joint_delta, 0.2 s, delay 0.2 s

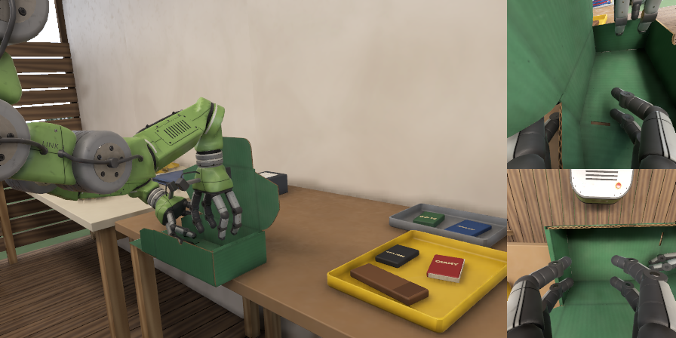R joints -19 -15 74 45 46 -129 -28, 483 -58 99, 2 0 -100, -6 100 0, 58, tips 18 -37 147, 18 37 147, -18 37 147, -18 -37 147. L joints 16 -7 45 41 92 -99 9, 535 99 37, 27 -83 -50, -96 -19 -20, 55, tips 18 36 147, 18 -35 146, -18 -36 147, -18 38 147. Torso joints 747. Base. Camera -13 -784 406, 64 75 -20, 75 -66 -7

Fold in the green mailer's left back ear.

R488587346460417648427498t500500500i500499500m500499500r500500500 L497502485500488519470499t500500500i500501500m500500500r500499501 T499 B500500500
